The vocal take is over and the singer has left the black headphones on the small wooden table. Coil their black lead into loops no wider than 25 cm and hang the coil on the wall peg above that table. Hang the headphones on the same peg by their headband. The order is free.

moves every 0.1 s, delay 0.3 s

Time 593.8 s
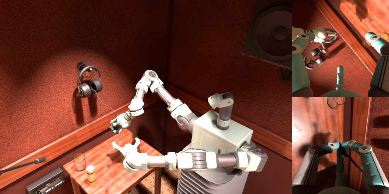C533 R451759559441579518480464591008t500489646i511506645m490506646e508698614 L474740499479547586512588454122t500569646i560465646m440466646e557714453

R501472500e500477499 L503473501e497483504
R501475500500500501500e499478499 L503475501e497483503
R501476500e498478499 L503477500e497482503
R502475500t499512493i490496495m516487489e498477499 L504476500e498480502
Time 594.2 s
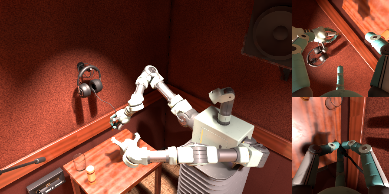C533 R452749559441579518480464591008t500489646i511506645m490506646e508689614 L474730499479547586512588454122t500569646i560465646m440466646e557706454

R502475500e498478499 L504476501e498480502
R502476500e498478499 L504476501e498481501
R502475500e498478499 L504476501e498482502
R502475500e498478499 L504476500e497482503
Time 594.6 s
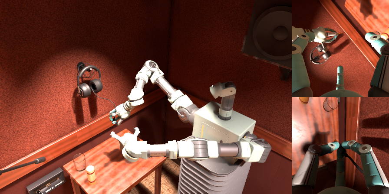C533 R451741558441578518480464591008t500489646i511506645m490506646e508680614 L474722499479547586512588454122t500569646i560465646m440466646e557697454

R502476500e498478499 L504477500e497482503
R501476501e498478499 L504477500e497482503
R501477501e498479499 L504477501e498482502
R502476500e498479499 L504477501e498483502
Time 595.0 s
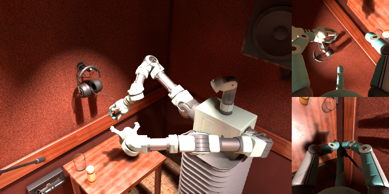C533 R452732558441578518480464591008t500489646i511506645m490506646e508671614 L474713499479547586512588454122t500569646i560465646m440466646e557689454

R502477500e498480499 L504477501e498483502
R502477500e498480499 L504478500e497483502
R502477500t499512493m515488489e497480499 L504478500e497483502
R502476500t499512493e497479499 L504477500e497482502
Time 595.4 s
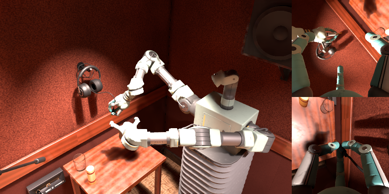C533 R451724559441578518480464591008t500489646i511506645m490506646e509663614 L474705499479547586511588454122t500569646i560465646m440466646e557680454

R502475500t499512493i491497495e498477499 L504475501e497482503
R502475500t499512494e498477499 L504476501e497482503
R502475500t499512494e498478499 L504476501e497482503
R502476500t499512494e497479499 L504477500e497482502
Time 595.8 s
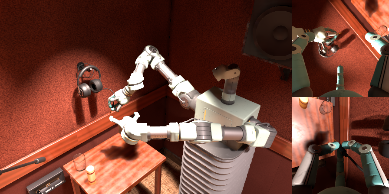C533 R451716559441578518480464591008t500489645i511506645m490506646e508655614 L474697499479547586512588454122t500569646i560465646m440466646e557672454

R501475500t499512493m515487489e498478499 L504476500e497481503
R502476500t499512493i491497496e498478499 L504477500e497482502
R502479500t499512493e497479499 L504480501e498482501
R502484500t499512493m515488489e495483499 L504484501e498484500
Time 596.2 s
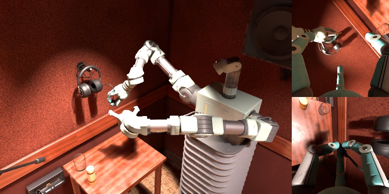C533 R452708559441578518480464591008t500489646i511506645m490506646e508648614 L474689499479547586512588454122t500569646i560465646m440466646e557666454

R502490500t499512493e496490499 L504490500e498491501
Rt499512494e497496499
Rt499512494 L504499501
Rt499512494
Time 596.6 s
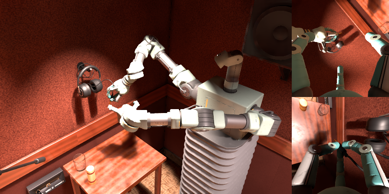C533 R451700558441578518480464591008t500489645i511506645m490506646e508639614 L474681499479547586511588454122t500569646i560465646m440466646e557656453

Rt499512493m515487489
Rt498512493
Rt498512493
R501493501499501501500t498512493
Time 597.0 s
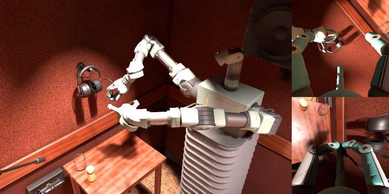C533 R451700558441578518480464591008t500489646i511506645m490506646e508639614 L474681499479547586512588454122t500569646i560465646m440466646e557656454

R500484502496502502500t498512493
R498473503493504503500t498512493
R497462504490506505500t498512493
R494456506488507506500t498512493i492497496
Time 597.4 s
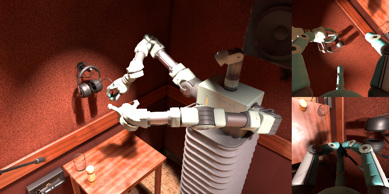C533 R451698559440578517481465592008t500489645i511506645m490506646e509639614 L474681499479547586512588454122t500569646i560465646m440466646e557656454

R491455507486507507500t498512493
R486459508486507506500t498512494
R482466509486507505500t498512494e501513511
R478472511486506505500t498512494
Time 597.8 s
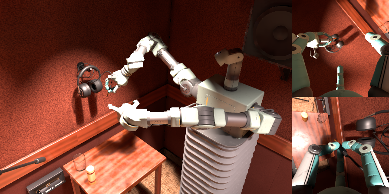C533 R448684560436576511491478597008t500489645i511506645m490506646e514638619 L474681499479547586511588454122t500569646i560465646m440466646e557656454

R476478512486505504500t498512493
R474480512486505504500t498512493
R474481513486505504500t498512493
R474481512486505504500t498512494
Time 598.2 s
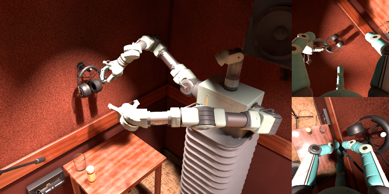C533 R440673564432573502499496600008t500489645i511506645m490506646e514644623 L474681499479547586512588454122t500569646i560465646m440466646e557656454

R474481512486505504500t498512494
R476482511487504503500t498512494
R480485510489504503500t498512493
R486489508493503502500t498512493
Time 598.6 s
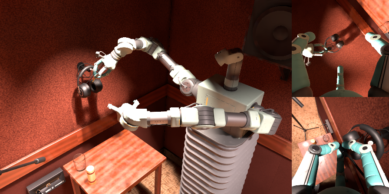C533 R429667568429570494505515599008t500489646i511506645m490506646e512650625 L474681499479547586512588454122t500569646i560465646m440466646e557656453

R494493504496502502500t498512493
Rt498512494
Rt498512494
Rt498512494
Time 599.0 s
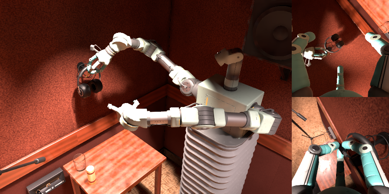C533 R423663571427567489509526596008t500489645i511506645m490506646e510652624 L474681499479547586512588454122t500569646i560465646m440466646e557655453

Rt498512493
Rt498512493
R501499501t498512493
R494496503t498512494
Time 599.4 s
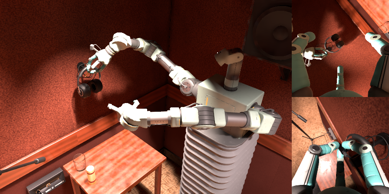C533 R423663571426567489509526596008t500489646i511506645m490506646e510653625 L474681499479547586512588454122t500569646i560465646m440466646e558655453

R485493506t498512494
R477491509t498512494
R473491510t498512493
R472494509t498512493 L504499500
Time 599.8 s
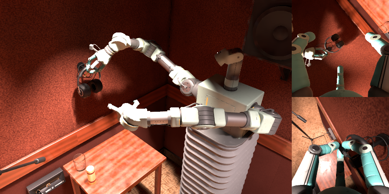C533 R420662572426567489509526596008t500489646i511506645m490506646e510652623 L474681499479547586512588454122t500569646i560465646m440466646e557655453

R474498507499500501500t498512493
R477503504499501502500t498512494i492497497
R479507502498501503500t498512494
R484511500498502503500t498512494
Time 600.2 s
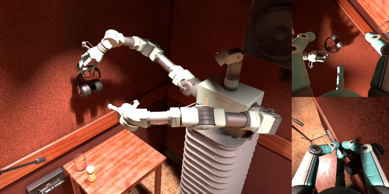C533 R409661575427567489509526596008t500489645i511506645m490506646e506649619 L474681499479547586512588454122t500569646i560465646m440466646e557656453

R489513498497502503500t498512493m516487488
R495515497t498512493e492517500
R499515496498501502500t498512493
R501516495498501502500t498512494m515487489
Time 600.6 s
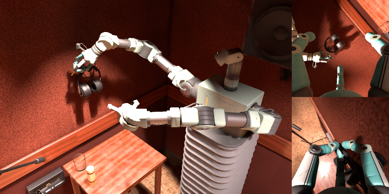C533 R402665576424564488510529595008t500489646i511506646m490506646e503652617 L474681499479547586512588454122t500569646i560465646m440466646e557655453

R501515495498501503500t498512494i491497496
R502511497t498512494
Rt498512493
R503499500t498512493
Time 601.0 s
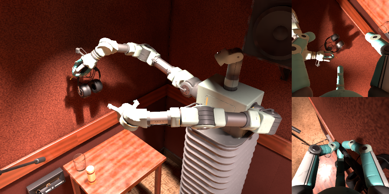C533 R400671574423562488511532594008t500489646i511506646m490506646e501658618 L474681499479547586512588454122t500569646i560465646m440466646e558655453

Rt498512493
Rt498512494
Rt498512494
Rt498512494
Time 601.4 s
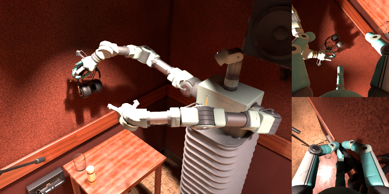C533 R400672573422561488510532594008t500489645i511506646m490506646e501660619 L474681499479547586512588454122t500569646i560465646m440466646e558655453

R504498501t498512493
Rt498512493
Rt498512493
R504499501t498512494
Rt498512494
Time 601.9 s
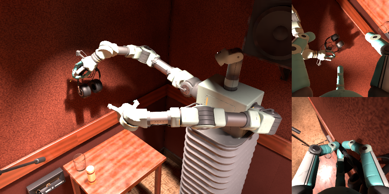C533 R400672574422561488511532594008t500489646i511506646m490506646e501660619 L474681499479547586512588454122t500569646i560465646m440466646e558655453

Rt498512493
Rt498512493
R501499500501499498500t498512493
R497500499501497495500t498512493
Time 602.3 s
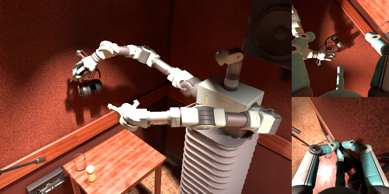C533 R401672574422561488511532594008t500489646i511506646m490506646e501660619 L474681499479547586512588454122t500569646i560465646m440466646e558655453

R492502497502495491500t498512493
R487504494503492487500t498512493
R486506492504490485500t498512493
R488509491505490486500t498512493
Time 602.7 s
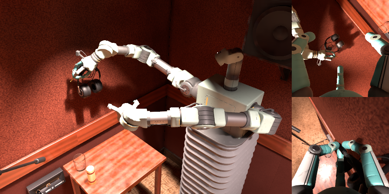C533 R399673574425565487510531595008t500489645i511506646m490506646e500656616 L474681499479547586512588454122t500569646i560465646m440466646e558655453

R493513491505491489500t498512493
R498516493505492492500t498512493
R501517495505494494500t498512493
R502517497505495495500t498512494
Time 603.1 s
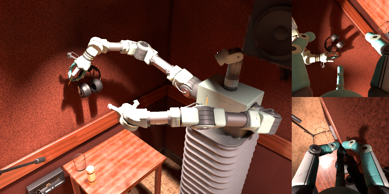C533 R394677571440578483504524597008t500489645i511506646m490506646e494647603 L474681499479547586512588454122t500569646i560465646m440466646e558655453

R502513498504496496500t498512494
R503507498503497498500t498512493
R503502499t498512493
Rt498512493
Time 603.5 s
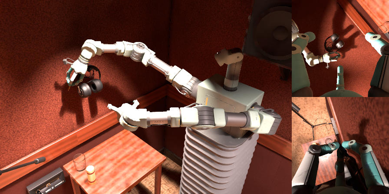C533 R393684569448584484498518598008t500489645i511506646m490506646e491647598 L474681499479547586512588454122t500569646i560465646m440466646e558655453

R503498501500500500500t498512493
Rt498512493
Rt498511494
R505500499501500499500t498511494
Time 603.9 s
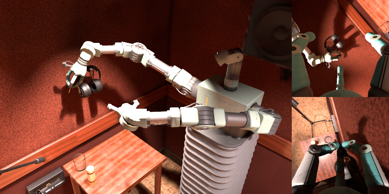C533 R393686568449585484496516599008t500489645i511506646m490506646e491647597 L474681499479547586512588454122t500569646i560465646m440466646e558655453

R508504496503499498500t498512494
R512508493505499497500t498512494
R514510492506499497500t498512493
R514510493506498497500t498512493
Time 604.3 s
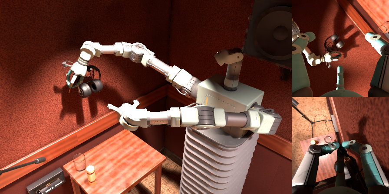C533 R393686568450585485496516599008t500489645i511506646m490506646e491647597 L474681499479547586512588454122t500569646i560465646m440466646e558655453

R513509496506497497500t498512493
R512509498506496496500t498511494i491496495m514487489
R512509500506495496500t498511494
R511509500507494496500t498512494
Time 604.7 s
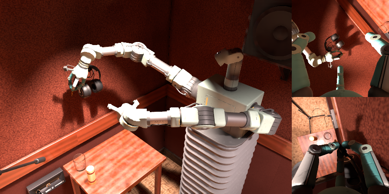C533 R397690566454588490494508600008t500489645i511506646m490506646e491646596 L474681499479547586512588454122t500569646i560465646m440466646e558655453

R512509501507494496500t498512494i491497496
R511508501506494497500t498512494
R511507501506494497500t498512494
R509506501505495498500t498512493
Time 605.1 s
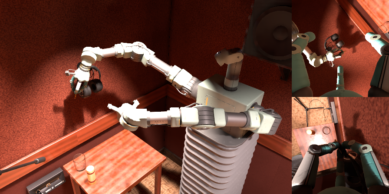C533 R401694566459591495488500599008t500489646i511506645m490506646e491645595 L474681499479547586512588454122t500569646i560465646m440466646e558655453

Rt498512493
Rt498512493
R503498500t498512494
Rt498512494
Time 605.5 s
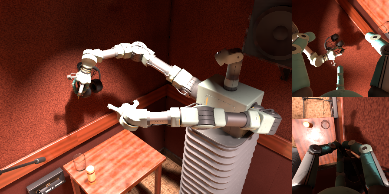C533 R403698566462593499481494598008t500489646i511506645m490506646e491645596 L474681499479547586512588454122t500569646i560465646m440466646e558655453

Rt498512494
Rt498512493
Rt498512493
R503498499t498512493
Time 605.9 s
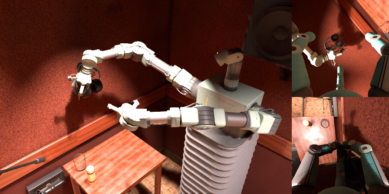C533 R404698566463593499481494598008t500489646i511506645m490506646e491645596 L474681499479547586512588454122t500569646i560465646m440466646e558655453

Rt498512494
Rt498512494
Rt498512494
Rt498512493
